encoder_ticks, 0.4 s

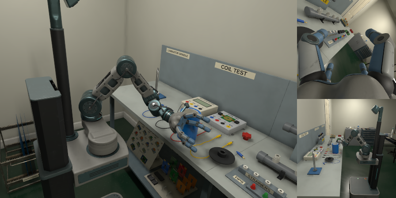R joints -88 113 34 117 60 -29 134, 410 -276 155, 27 -95 -13, -95 -29 10, 143, tips 0 -81 158, 81 0 158, 0 81 158, -81 0 158. Torso joints 531. Base. Camera -216 -747 649, 52 75 -41, 83 -55 7
1042,3328,2435,3375,2735,1713,3575,143,0,-81,158,81,0,158,0,81,158,-81,0,158,531,0,0,2048

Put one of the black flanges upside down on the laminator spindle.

1129,3416,2339,3318,2258,1749,3554,107,0,-60,157,63,0,157,0,63,157,-63,0,157,531,0,0,2048
